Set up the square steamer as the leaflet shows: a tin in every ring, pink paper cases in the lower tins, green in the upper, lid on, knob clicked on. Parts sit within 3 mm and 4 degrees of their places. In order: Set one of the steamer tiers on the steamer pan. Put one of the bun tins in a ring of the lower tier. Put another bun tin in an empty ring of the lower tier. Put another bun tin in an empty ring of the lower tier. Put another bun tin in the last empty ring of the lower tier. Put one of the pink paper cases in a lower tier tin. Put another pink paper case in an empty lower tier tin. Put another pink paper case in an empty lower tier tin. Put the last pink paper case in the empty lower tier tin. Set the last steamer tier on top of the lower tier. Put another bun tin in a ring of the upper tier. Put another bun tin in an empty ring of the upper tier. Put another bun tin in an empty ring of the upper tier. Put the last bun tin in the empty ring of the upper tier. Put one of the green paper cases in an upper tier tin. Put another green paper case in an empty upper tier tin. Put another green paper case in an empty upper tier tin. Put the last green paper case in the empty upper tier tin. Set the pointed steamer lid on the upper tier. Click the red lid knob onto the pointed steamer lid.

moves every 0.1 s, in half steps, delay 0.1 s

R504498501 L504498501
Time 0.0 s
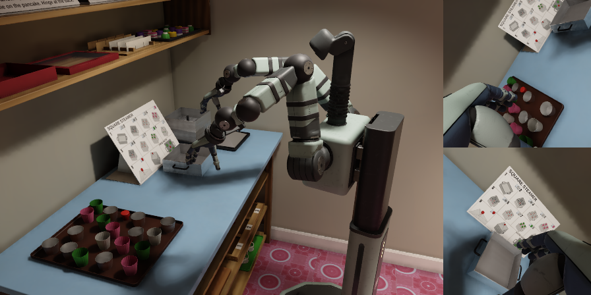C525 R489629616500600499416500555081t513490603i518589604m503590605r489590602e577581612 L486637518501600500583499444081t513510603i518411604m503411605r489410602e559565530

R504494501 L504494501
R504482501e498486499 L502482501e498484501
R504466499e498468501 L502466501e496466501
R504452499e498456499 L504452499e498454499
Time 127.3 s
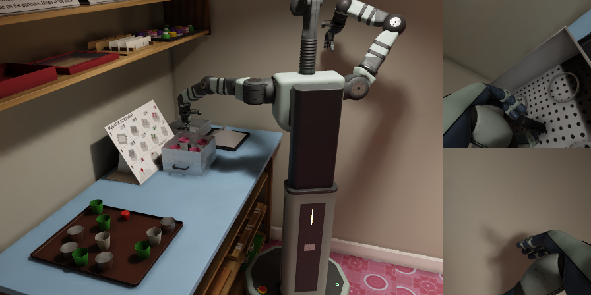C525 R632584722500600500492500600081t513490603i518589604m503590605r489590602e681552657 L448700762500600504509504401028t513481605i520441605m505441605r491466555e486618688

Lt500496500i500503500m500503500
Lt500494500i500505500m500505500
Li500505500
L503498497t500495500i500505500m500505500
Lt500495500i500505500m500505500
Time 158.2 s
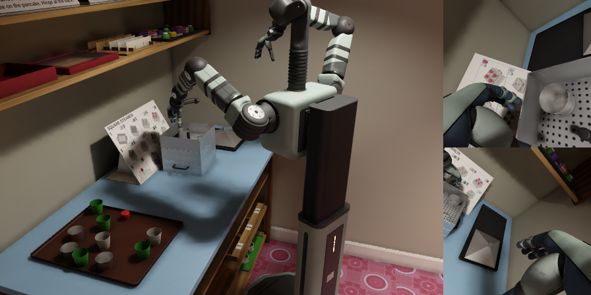C525 R548584672500600499434500575081t513490603i518589604m503590605r489590602e626552650 L443659668500600500550500413063t512498605i520423606m505423605r491466555e477576587

L446500397500484500500
L448500398500484500500
L448502400500484500500
L446508399498482499500
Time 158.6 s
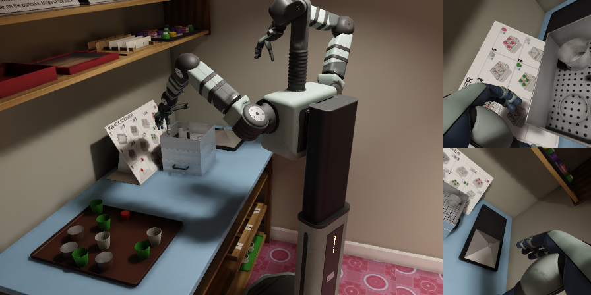C525 R548584672500600499434500575081t513490603i518589604m503590605r489590602e626552650 L430660644500600500561501421063t512498605i520423606m505423605r491466555e470569570

L446514399498482499500
L449520402500482500500
L449524402500482500500
L449526402500480500500e473516442
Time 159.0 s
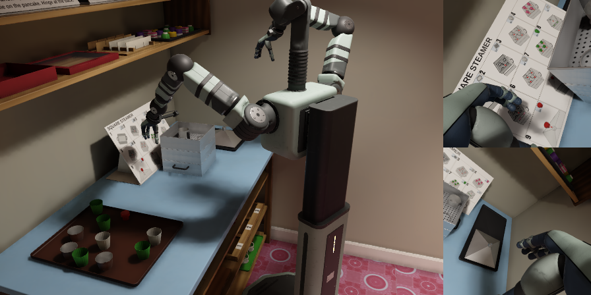C525 R547584672500600499434500575081t513490603i518589604m503590605r489590602e626552650 L419663623500600500571500429063t512498605i520423606m505423605r491466555e465570557

L447524401500480500500
L449526402500480500500
L450526400500480500500
L449526402500482500500
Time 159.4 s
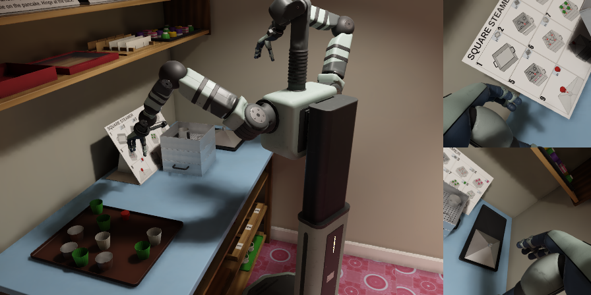C525 R547584672500600500434500575081t513490603i518589604m503590605r489590602e626552650 L410668606500600500579500439063t512498605i520423606m505423605r491466555e461572548

L449526402500482500500
L451526405500482500500
L451524403499480502500
L451524405499480502500
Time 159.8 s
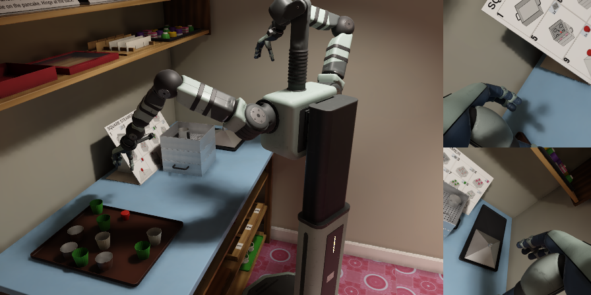C525 R547584672500600500434500575081t513490603i518589604m503590605r489590602e626552650 L397675582500600501588500452063t512498605i520423606m505423605r491466555e458578535

L451524405500480500500
L451526403498480499500e490538464
L449526402500482500500
L449526402500482500500
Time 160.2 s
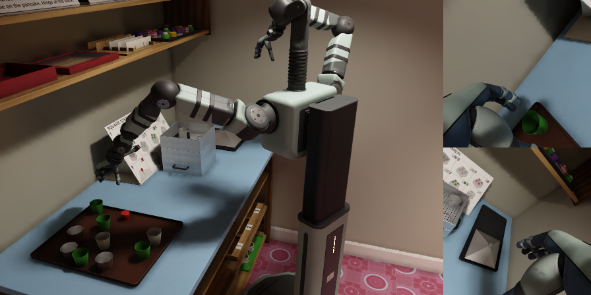C525 R547584672500600500434500575081t513490603i518589604m503590605r489590602e626552650 L387680562500600500594500465063t512498605i520423606m505423605r491466555e456586527

L451524403499480502500
L452524405499480502500
L452524407500482500500
L452524407500482500500
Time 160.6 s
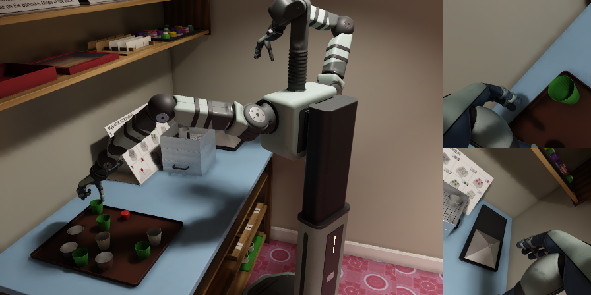C525 R547584672500600500434500575081t513490603i518589604m503590605r489590602e626552650 L377686544500600500597500476063t512498605i520423606m505423605r491466555e455592523

L456524414499482502500
L464522429499484502500
L477522456
L492522479
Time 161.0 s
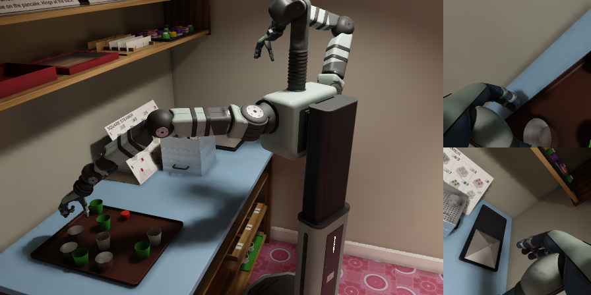C525 R547584672500600500434500575081t513490603i518589604m503590605r489590602e626552650 L367692525501600500599499489063t512498605i520423606m505423605r491466555e452607523

hold
L504502499
hold
L504498499500498500500
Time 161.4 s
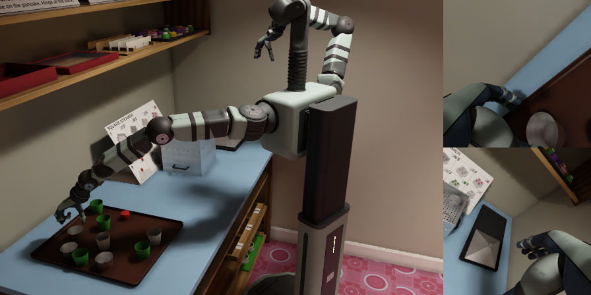C525 R547584672500600500434500575081t513490603i518589604m503590605r489590602e626552650 L366694524500600500599500489063t512498605i520423606m505423605r491466555e452610523

hold
hold
hold
hold
L504496501
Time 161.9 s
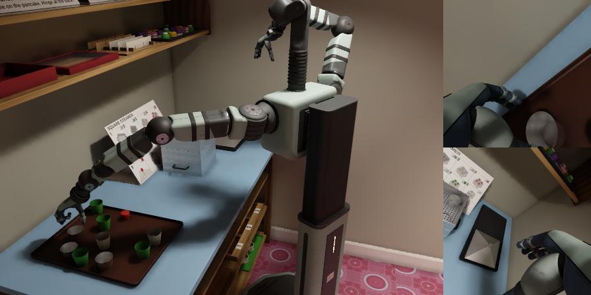C525 R547584672500600500434500575081t513490603i518589604m503590605r489590602e626552650 L366694524500600500600500490063t512498605i520423606m505423605r491466555e452610523

L505496504
hold
L506496502
hold
hold
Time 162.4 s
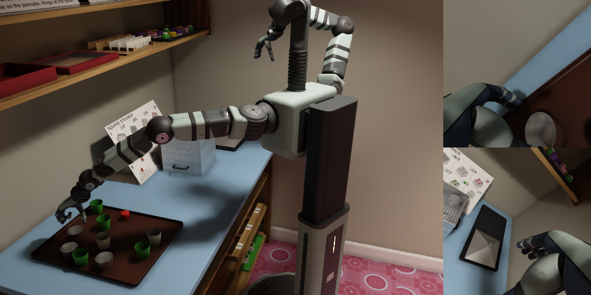C525 R547584672500600500434500575081t513490603i518589604m503590605r489590602e626552650 L367694524500600500600500490063t512498605i520423606m505423605r491466555e452609523

L505504497
L507514498
L507522498
L506524500
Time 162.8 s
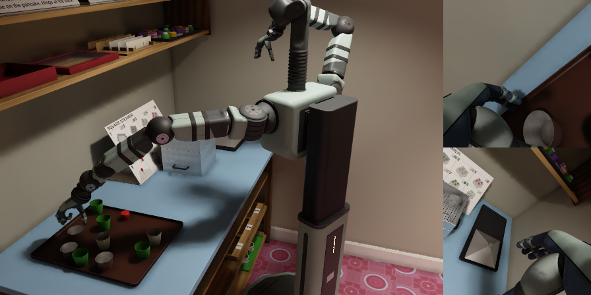C525 R547584672500600500434500575081t513490603i518589604m503590605r489590602e626552650 L367696524500600500600500490063t512498605i520423606m505423605r491466555e452610523

L504528499
L504530499t500499500i500501500m500502500
L504524499t500496500i500504500m500505500
L504514501m500505500
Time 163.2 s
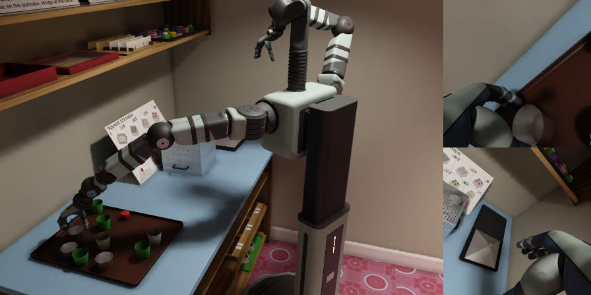C525 R547584672500600500434500575081t513490603i518589604m503590605r489590602e626552650 L367702523501600500600499490063t512498605i520423606m505423605r491466555e452616525

Lt500496500i500504500m500505500
Lt500496500i500504500
Lt500498500i500501500m500501500
Lt500494500i500503500m500503500r500500499
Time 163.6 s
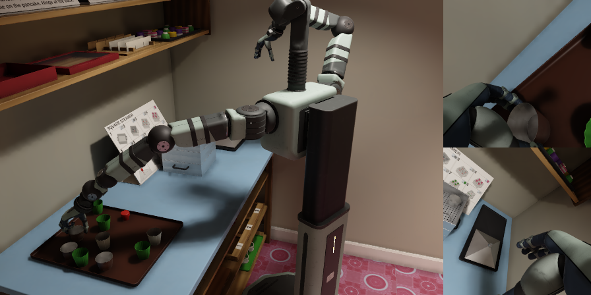C525 R547584672500600500434500575081t513490603i518589604m503590605r489590602e626552650 L368704524500600500600500490051t513493605i520429605m505429605r491466555e452618525

Lt500499500i500501500m500501500r500500501
L502494501t500497500i500502500m500502500r500501500
L502476501500502500500t500493500i500503500m500505500r500500498
L504452501500504500500t501488499i499505500m500507499
L508430507499506502500t501490499m500506499
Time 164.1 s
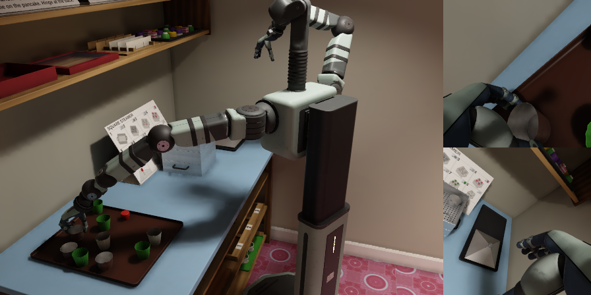C525 R547584672500600500434500575081t513490603i518589604m503590605r489590602e626552650 L367703524500600500599500490048t513491605i520430606m505430605r491466555e452616525

L517420513499508502500t500491499r500500498
L532426534500512500500t500495499m500505499r500500498
L549446562501514498500t499496500i500502500m500504500r500500498
L560460580500516500500t499497500m500503500r500499498
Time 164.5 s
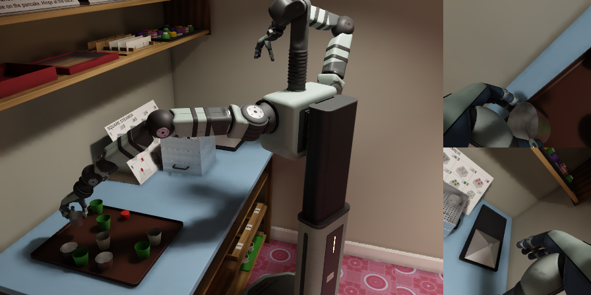C525 R547584672500600500434500575081t513490603i518589604m503590605r489590602e626552650 L371688529500600500598500482047t513491604i519432606m505431605r491466551e455597520

L565466585500516500500t500497500i501500500m500502500r500499499e517440499
L565470585500516500500t500497500r500500501
L565472585500518500500t500498500
L565472585500518500500m500501500r500501502
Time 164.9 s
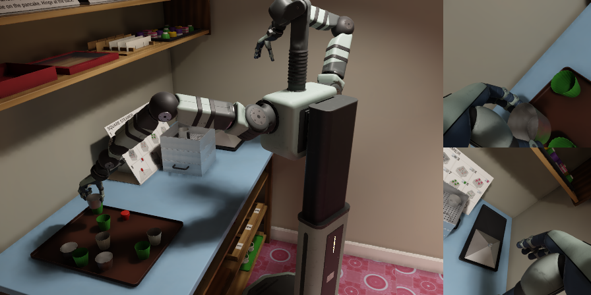C525 R547584672500600499434500575081t513490603i518589604m503590605r489590602e626552650 L383682545500600500596500473048t512492605i520431606m505431606r491465550e458587520

L566470588501516498500r500500502
L564470587501516498500t500498500i499500500
L564472587500516500500
L566472588500516500500t500499500r500500501e511470528
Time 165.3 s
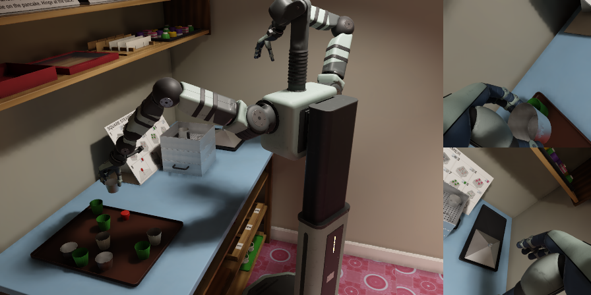C525 R547584672500600500434500575081t513490603i518589604m503590605r489590602e625552650 L397676565500600500591500460049t512492605i520431606m505431606r491466553e461576527

L566470588500516500500
L565470585500518500500
L565472585501518498500
L565474585501516498500t501497500
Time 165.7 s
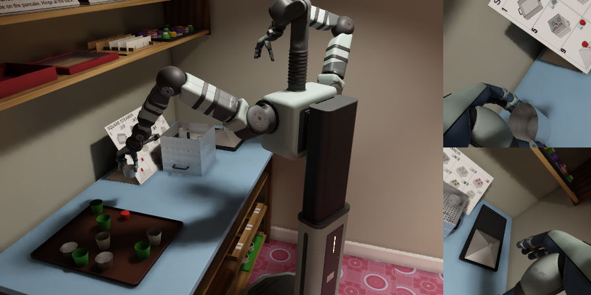C525 R547584672500600500434500575081t513490603i518589604m503590605r489590602e625552650 L408671582500600500587500450049t512492605i520431606m505431606r491466554e463571532

L565472585500516500500m500502499
L565472585500516500500
L565472585500516500500t500498500
L565472585502516501500
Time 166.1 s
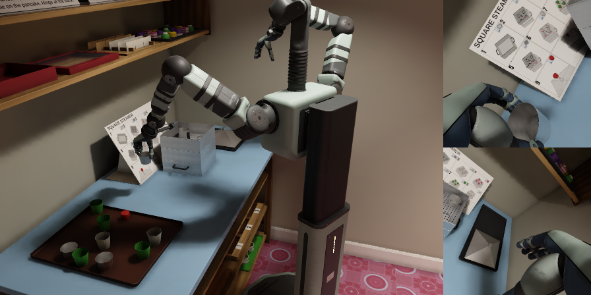C525 R547584672500600500434500575081t513490603i518589604m503590605r489590602e625552650 L423665602500600500579500439049t513492605i520431606m505431605r491466554e467564545

L563472585502516501500t499497500i500501500
L565472585500518500500r500500499
L563474585500518500500t500496500e522490554
L565476585501516498500t500497500
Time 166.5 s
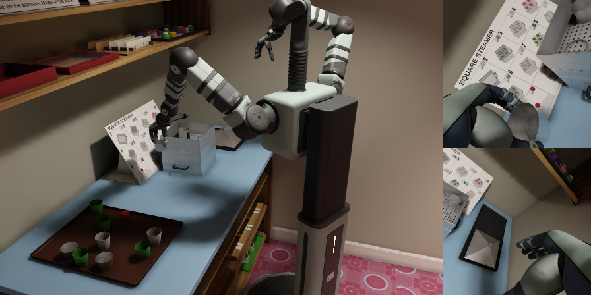C525 R547584672500600500434500575081t513490603i518589604m503590605r489590602e626552650 L436659620500600500571500430048t512492605i520431606m505431605r491466553e472561557

L564480587501516498500t500498500
L566486588500516500500
L566492588502516501500r500500501
L566496588502516501500
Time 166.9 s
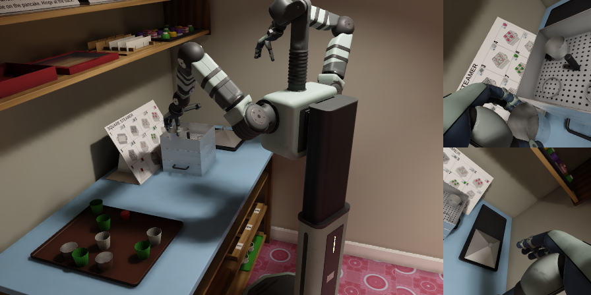C525 R547584672500600500434500575081t513490603i518589604m503590605r489590602e626552650 L449656639500600499563499422048t512492605i520431606m505431605r491466553e478560570

L565498585500516500500t500499500m500501500
L565498585500516500500
L566498588502518501500
L565502585502518501500t500497500m500502500
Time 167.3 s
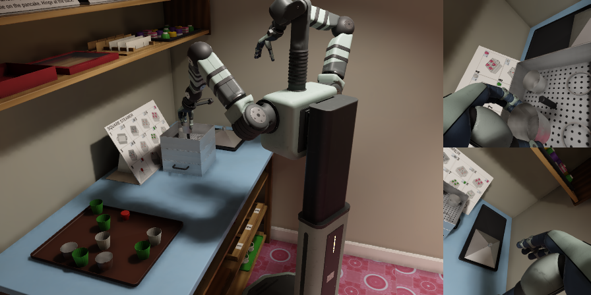C525 R548584672500600500434500575081t513490603i518589604m503590605r489590602e626552650 L461656656500600499554499416049t512492605i520431606m505431605r491466554e483562580

L563508585502518501500
L548528564500514500500
L528552533500510500500
L510556509
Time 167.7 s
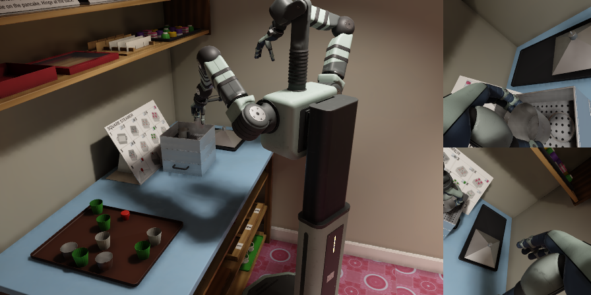C525 R548584673500600499434500575081t513490603i518589604m503590605r489590602e626552650 L473658673500600500544500410049t512492605i520431606m505431605r491466554e490569592

L501544498502504501500t500498500
L499522498
L499508496m500501500
hold
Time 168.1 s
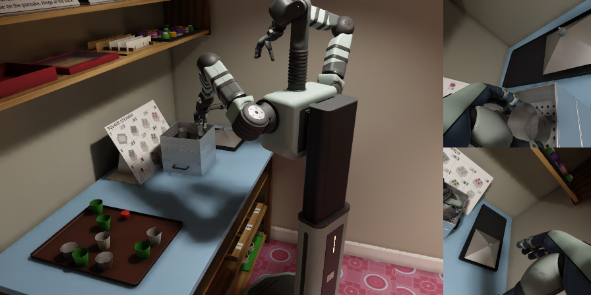C525 R547584672500600499434500575081t513490603i518589604m503590605r489590602e626552650 L474668675500600500541500409049t512492605i520431606m505431605r491466554e489575596

hold
hold
Lt500499500
hold
L497500495i500500499r500500501
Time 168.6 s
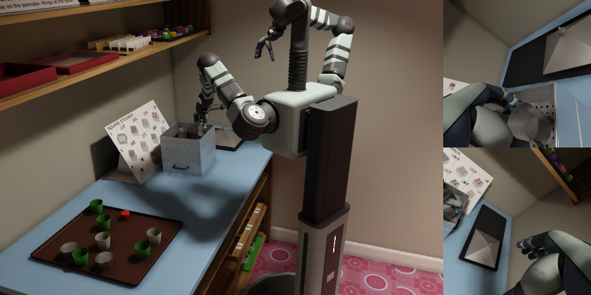C525 R548584673500600499434500575081t513490603i518589604m503590605r489590602e626552650 L475668675500600500541500409049t512492605i520431606m505431605r491466554e489575596

L495500494t501498500
L497500495t501497500m500502500
Lt500498500
Lr500500499
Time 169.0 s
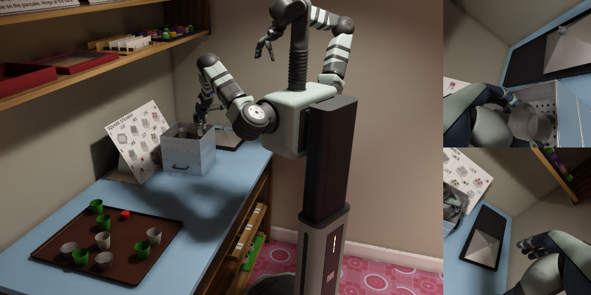C525 R548584672500600499434500575081t513490603i518589604m503590605r489590602e626552650 L474668674500600500541500409049t513492605i520431605m505431605r491466555e489575596

Li500500501
L501504498
L500514500
L498520499r500500501
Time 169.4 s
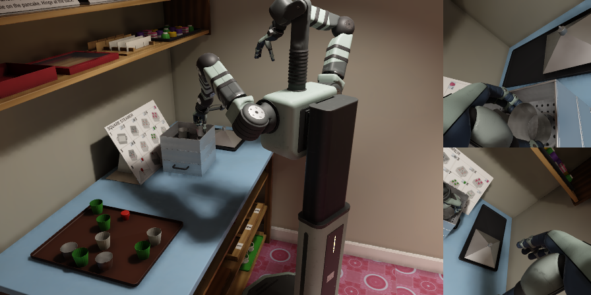C525 R548584672500600499434500575081t513490603i518589604m503590605r489590602e626552650 L474669674500600500541500409049t513492605i520430605m505431606r491466554e489575596

L499520498t500497500i500501500
L499514498t500499500m500501500r500501500
L501508498t500501500i500499500m500499500r500500499
hold
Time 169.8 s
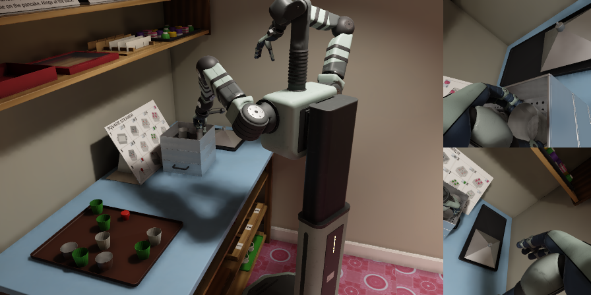C525 R548584673500600499434500575081t513490603i518589604m503590605r489590602e626552650 L474673675500600500541500409049t513492605i520431606m505431606r491466554e488578598

Lt500501500i500498500m500499500
Lt500501500m500499500
Lt500502500i500498500m500498500
Lt500504500i500497500m500496500
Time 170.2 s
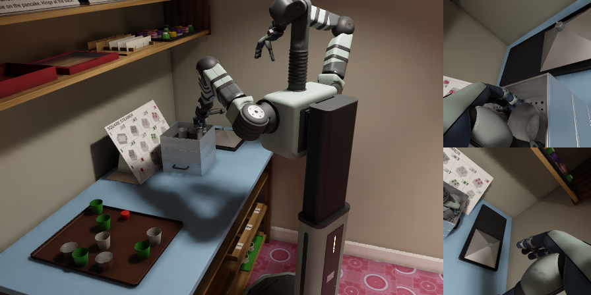C525 R548584672500600499434500575081t513490603i518589604m503590605r489590602e626552650 L474673675500600500541500409051t513493605i520429606m505429606r491466553e488578598

Lt500503500i500497500m500496500r500500501
Lt500501500i500499500m500499500
L501482496500498500500t500503500i500496500m500497500r500500502
L499454496500496500500
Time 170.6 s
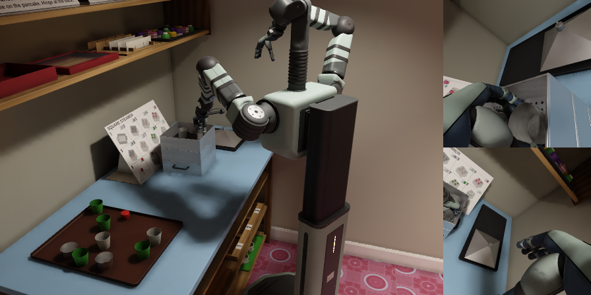C525 R548584672500600499434500575081t513490603i518589604m503590605r489590602e626552650 L474673675500600500541500409058t513496605i520426606m505426606r491466554e488578598

L493438479500492500500t500502500
L483438451500488500500
L471458421500484500500e477452443
L461480403501482498500
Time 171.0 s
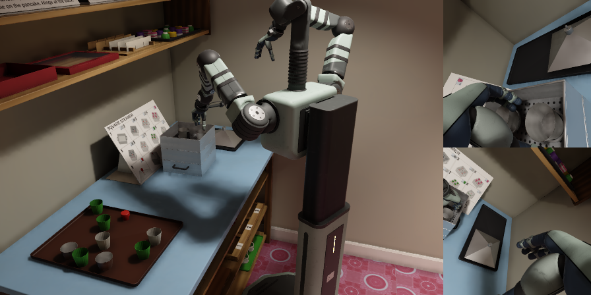C525 R548584673500600499434500575081t513490603i518589604m503590605r489590602e626552650 L472663671500600500546500411063t513498605i520423606m505423606r491466555e489570593

L458496394501482498500
L458498394500482500500
L458500392500482500500
L460500395500482500500
